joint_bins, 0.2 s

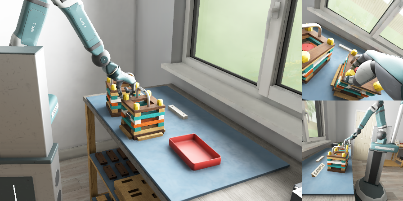R joints 63 13 139 -11 19, 280 -378 175, 21 3 -98, 20 -98 1, 13, tips 16 26 125, 15 65 126, 6 43 74. Torso joints 663. Base. Camera -1078 -397 714, 92 -7 -38, -6 -100 3

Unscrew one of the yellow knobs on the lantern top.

128 128 128 128 131 0 128 128 128 128 127 128 128 128 128 128 128 128 128
